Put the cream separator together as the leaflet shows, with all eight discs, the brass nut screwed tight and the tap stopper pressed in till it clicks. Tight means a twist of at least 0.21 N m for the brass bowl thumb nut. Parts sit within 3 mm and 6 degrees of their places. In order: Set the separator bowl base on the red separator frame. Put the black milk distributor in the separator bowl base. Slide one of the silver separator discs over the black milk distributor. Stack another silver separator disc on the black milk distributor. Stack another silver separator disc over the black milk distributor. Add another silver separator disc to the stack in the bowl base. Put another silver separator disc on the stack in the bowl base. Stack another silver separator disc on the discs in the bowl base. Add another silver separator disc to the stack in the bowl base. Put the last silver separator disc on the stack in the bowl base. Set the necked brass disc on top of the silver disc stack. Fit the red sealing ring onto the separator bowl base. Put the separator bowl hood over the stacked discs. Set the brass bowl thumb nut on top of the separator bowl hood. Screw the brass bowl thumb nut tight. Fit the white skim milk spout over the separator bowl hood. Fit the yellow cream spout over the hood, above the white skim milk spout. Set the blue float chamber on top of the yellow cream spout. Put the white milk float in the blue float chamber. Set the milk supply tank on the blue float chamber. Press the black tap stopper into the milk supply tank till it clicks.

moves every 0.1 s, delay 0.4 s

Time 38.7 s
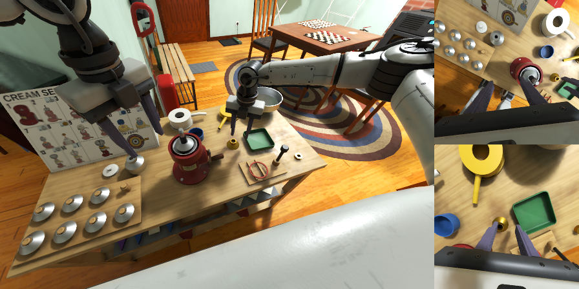C552 R525620356500600500595500468050e585532315 L454574305500600501555499583073e395499258 E485552

L474540477e480521478
L477542478
L480544481
L483546484
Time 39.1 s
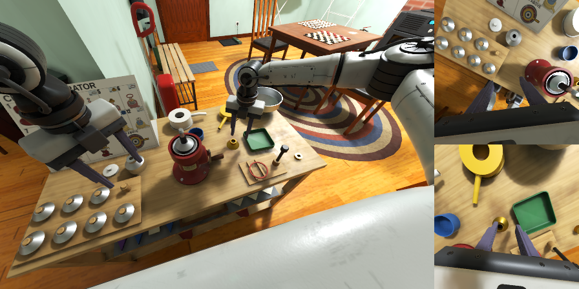C552 R525620356500600500595500468050e585532315 L440588292500600501555499583073e381507246 E485552

L487547489e493528496
L492545493500501500500e497527502
L496535497e500519505
L499524499e500514504
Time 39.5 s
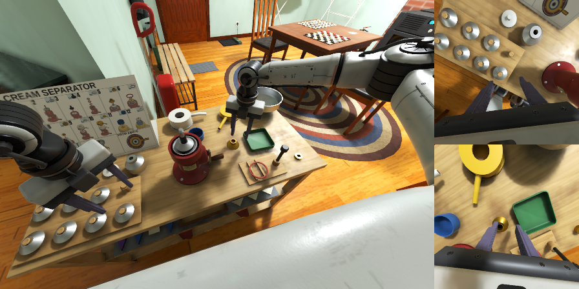C552 R525620356500600500595500468050e585532315 L429606283500600500555500583073e373517237 E485552

L500512500e501510503
Le500505500
hold
L500500500
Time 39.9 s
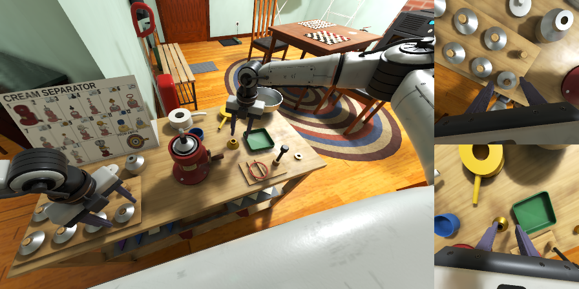C552 R525620356500600500595500468050e585532315 L425625279500600500556500583073e371528237 E485552

L500500500500500500481
hold
hold
hold
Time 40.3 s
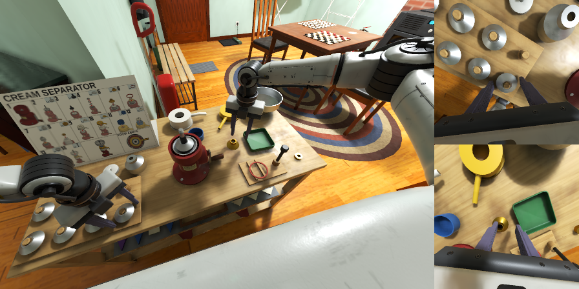C552 R525620356500600500595500468050e585532315 L425629279500600500556500583073e371530237 E485552

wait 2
L500498500
L500488500500500500496
L501475501
L506463505
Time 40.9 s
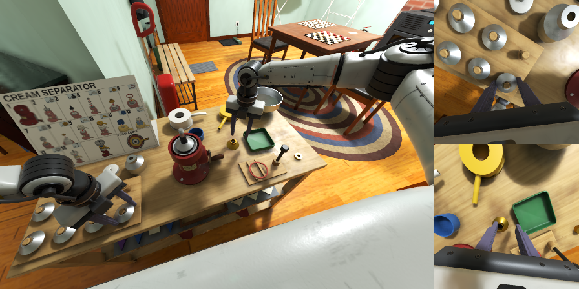C552 R525620356500600500595500468050e585532315 L425629279500600500556500583057e371530237 E485552

L512456510
L518455516e511476517
L523457521e516474525
L527459524e521475529
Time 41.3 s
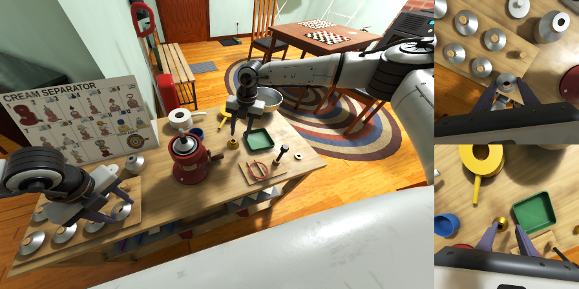C552 R525620356500600500595500468050e585532315 L426621280500600500556499583057e370528235 E485552

L529462526
L531464528
L532466529
L533469530
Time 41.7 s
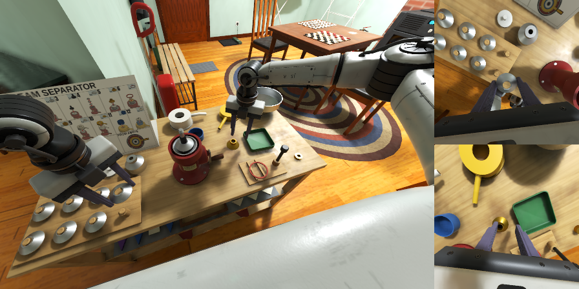C552 R525620356500600500595500468050e585532315 L434601287500600500556500583057e375519242 E485552

L533471530
L534472531
L536475533e539487525
L537481533e542490524
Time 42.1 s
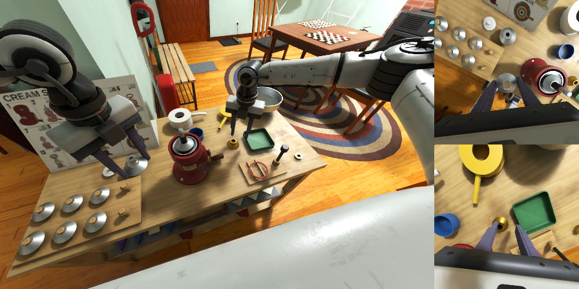C552 R525620356500600500595500468050e585532315 L448585300500600499556500583057e386509255 E485552

L535488531e540496522
L526500524
L515510515
L506510507
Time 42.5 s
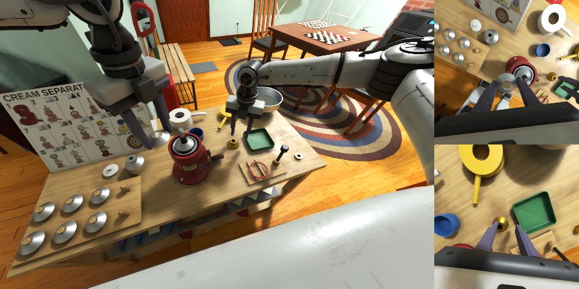C552 R525620356500600500595500468050e585532315 L464573314500600499556501583057e402503267 E485552

hold
hold
L500500500
L500501501
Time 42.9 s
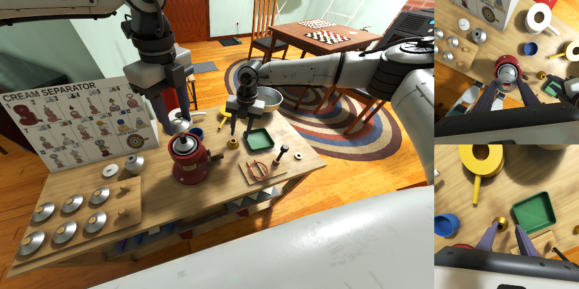C552 R525620356500600500595500468050e585532315 L474574323500600499556500583057e416504275 E485552

L499505501
L499511500
L499517500
L499521500
L500523500
